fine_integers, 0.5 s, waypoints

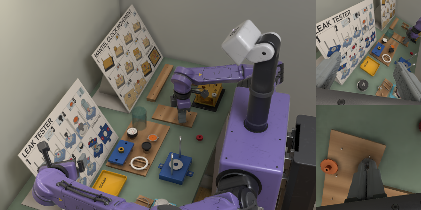R 343 -407 25, 0 0 -100, -38 92 1, 6. L 563 193 343, 19 -85 -50, -94 -31 16, 94. Base. Camera 51 1129 1461, 19 -73 -66, -97 -24 0
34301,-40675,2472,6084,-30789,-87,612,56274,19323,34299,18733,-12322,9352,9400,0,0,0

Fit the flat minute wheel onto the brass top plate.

33794,-41524,8560,5738,-30858,-92,17,56270,19334,34303,18732,-12323,9355,9400,1,0,0
